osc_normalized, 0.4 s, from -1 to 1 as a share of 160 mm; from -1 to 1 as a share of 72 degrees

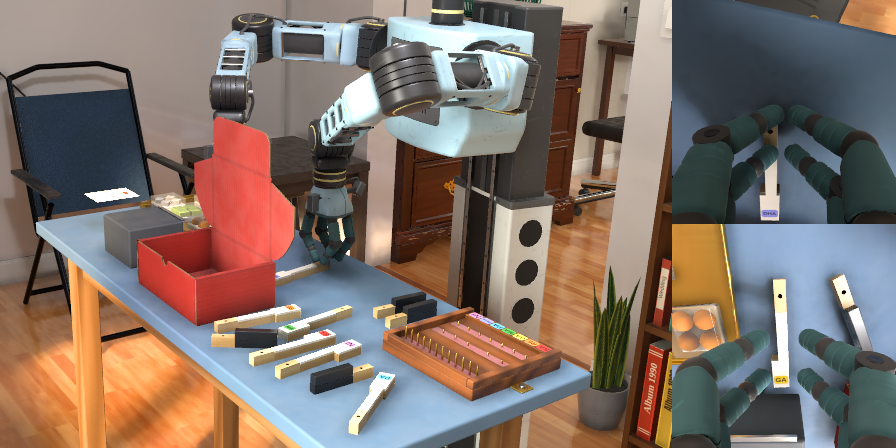R 441 -131 85, 0 0 -100, -19 98 0, 22, tips 19 -19 131, 19 19 131, -19 19 131, -19 -19 131. L 319 69 33, -1 0 -100, -36 93 0, 2, tips 19 11 131, 19 -8 131, -19 -12 131, -19 8 131. Base. Camera 975 1488 595, -41 -86 -31, -91 42 3

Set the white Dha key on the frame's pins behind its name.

[-0.002, -0.001, 0.001, 0.000, 0.000, 0.000, 0.61, 0.000, 0.000, 0.000, 0.000, 0.000, 0.000, 0.000, 0.000, 0.000, 0.000, 0.000, 0.000, 0.214, 0.040, 0.024, 0.002, 0.004, -0.007, 0.61, 0.000, 0.028, 0.000, 0.000, -0.029, -0.002, 0.000, -0.010, -0.004, 0.000, 0.029, -0.003, 0.000, 0.000, 0.000]
